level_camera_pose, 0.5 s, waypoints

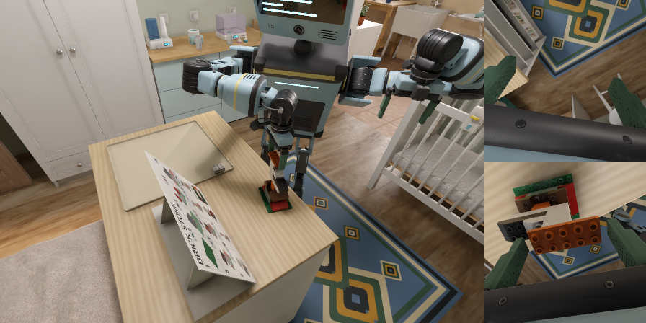R 129 563 648, 0 100 0, -25 0 97, 94. L 504 397 657, 0 100 0, 97 0 -25, 110. Base. Camera 1583, 1 67 74, 100 -2 0
R532641412500600500475500597094 L626599414500600500597500475110 B500500500

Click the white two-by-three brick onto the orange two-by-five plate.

R531634413500600500474500597094
